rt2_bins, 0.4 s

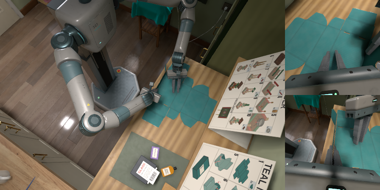R 532 -50 933, -3 64 -77, 100 5 0, 3. L 654 24 919, 31 -42 -85, -81 -58 -1, 22. Base. Camera 707 -497 2053, -20 30 -93, 85 52 -1

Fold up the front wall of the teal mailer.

0 126 128 128 128 128 128 254 141 131 155 124 127 125 170 128 128 128
